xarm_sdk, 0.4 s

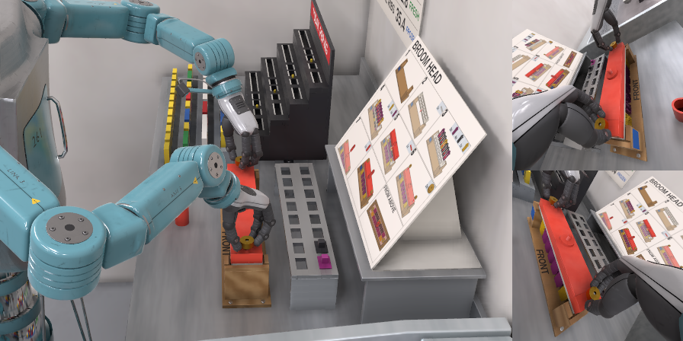R 509 -158 124, 0 -1 -100, 85 53 -1, 23, tips 14 28 125, 24 67 125, 7 66 125. L 508 129 126, 0 1 -100, -62 78 1, 23, tips 16 -27 124, 24 -65 125, 6 -66 125. Base. Camera 461 -1185 899, 5 85 -52, 100 -5 2
right.set_servo_cartesian([508.9, -158.0, 124.4, -179.5, 0.2, 121.9])
right.set_gripper_position(205)
right.move_thumb(14.4, 28.0, 124.5)
right.move_index(24.1, 66.8, 125.3)
right.move_middle(6.6, 65.5, 125.4)
left.set_servo_cartesian([507.5, 128.5, 125.7, 179.4, 0.2, -141.3])
left.set_gripper_position(205)
left.move_thumb(16.2, -27.3, 124.4)
left.move_index(23.9, -64.5, 125.5)
left.move_middle(6.3, -66.3, 124.9)
base.move(0.0, 0.0, 0.0)

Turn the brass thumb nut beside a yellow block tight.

right.set_servo_cartesian([509.8, -158.5, 124.2, -179.9, 0.1, 162.9])
right.set_gripper_position(202)
right.move_thumb(14.5, 28.1, 124.4)
right.move_index(24.0, 66.1, 125.2)
right.move_middle(6.6, 65.0, 125.4)
left.set_servo_cartesian([508.5, 128.1, 126.1, 179.7, 0.1, -100.0])
left.set_gripper_position(213)
left.move_thumb(15.2, -27.3, 124.4)
left.move_index(23.9, -66.4, 125.5)
left.move_middle(6.3, -66.4, 125.8)
base.move(0.0, 0.1, 0.0)
